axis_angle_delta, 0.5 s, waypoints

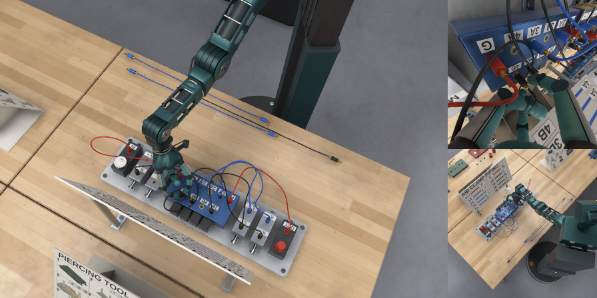R 368 545 86, -29 64 -71, -29 64 71, 29, tips 0 30 106, 17 10 152, -17 10 152. Base. Camera 272 968 1233, -4 -44 -90, -100 4 2

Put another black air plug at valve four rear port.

position: -0.1 0.2 0.4; rotation: -0.88 -0.47 0.02 1.9; gripper: 1.7; thumb: 0.0 0.0 -0.1; index: -0.9 -0.5 -0.1; middle: 0.9 -0.5 0.0
base: 0.0 0.0 -0.1
